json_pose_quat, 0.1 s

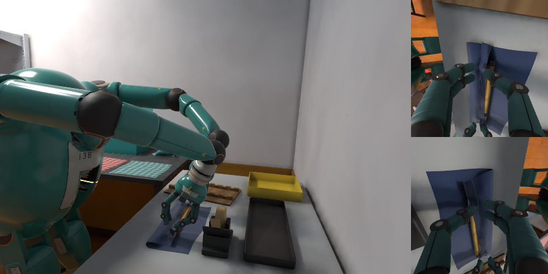R 455 -99 51, -44 2 -90, -90 4 44, 15, tips 0 -16 145, 12 15 147, -12 15 147. L 455 88 51, -43 2 -90, 90 -4 -43, 14, tips 0 16 145, 12 -15 147, -12 -15 147. Base. Camera 640 -789 420, -15 98 -17, 99 15 5
{"right": {"position": [0.455, -0.099, 0.051], "rotation": [0.156, 0.672, -0.705, -0.163], "gripper": 0.015, "thumb": [0.000, -0.016, 0.145], "index": [0.012, 0.015, 0.147], "middle": [-0.012, 0.015, 0.147]}, "left": {"position": [0.455, 0.088, 0.051], "rotation": [0.158, -0.705, -0.675, 0.151], "gripper": 0.014, "thumb": [0.000, 0.016, 0.145], "index": [0.012, -0.015, 0.147], "middle": [-0.012, -0.015, 0.147]}, "base": [0.000, 0.000, 0.000]}

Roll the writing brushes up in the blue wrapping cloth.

{"right": {"position": [0.452, -0.095, 0.051], "rotation": [0.136, 0.676, -0.709, -0.148], "gripper": 0.050, "thumb": [0.000, -0.037, 0.145], "index": [0.012, 0.036, 0.147], "middle": [-0.012, 0.036, 0.147]}, "left": {"position": [0.453, 0.086, 0.052], "rotation": [0.139, -0.706, -0.682, 0.134], "gripper": 0.049, "thumb": [0.000, 0.037, 0.145], "index": [0.012, -0.036, 0.147], "middle": [-0.012, -0.036, 0.147]}}
